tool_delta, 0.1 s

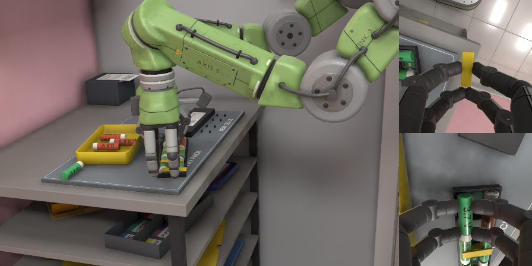R -92 400 1119, 14 99 -9, 99 -14 1, 11, tips 19 -13 130, 18 13 131, -18 14 131, -18 -13 131. L -81 362 877, 0 100 0, 0 0 -100, 7, tips 18 13 146, 18 -10 146, -18 -5 146, -18 5 145. Base. Camera 425, -2 32 95, 100 5 0

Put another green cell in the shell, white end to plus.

R503500501501502500489t500507496i500487492m500488494r500514491 L500500500500500500493t500481491i501529483m500526484r500475485 B500500500
